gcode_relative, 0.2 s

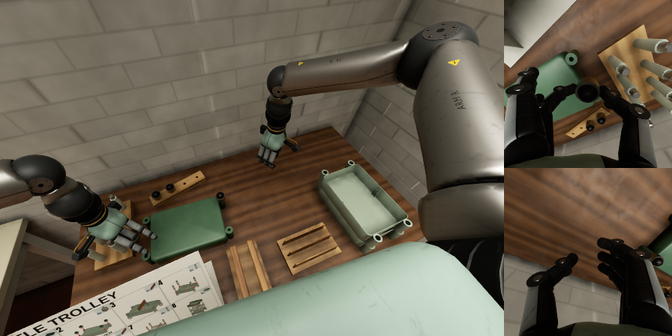R 572 -231 191, 1 0 -100, -59 81 0, 30, tips 0 -25 145, 23 23 146, 0 23 146, -23 23 146. L 428 292 155, 0 0 -100, 53 85 0, 30, tips 0 24 144, 23 -79 145, 0 -23 146, -23 -80 145. Base. Camera 128 -21 753, 59 -17 -79, -28 -96 0

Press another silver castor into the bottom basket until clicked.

T1 G91 G1 X0.0 Y0.0 Z0.0 A0.0 B0.0 C0.0 S29.9
T2 G91 G1 X-22.8 Y-19.2 Z-15.7 A0.0 B-0.6 C5.9 S15.2
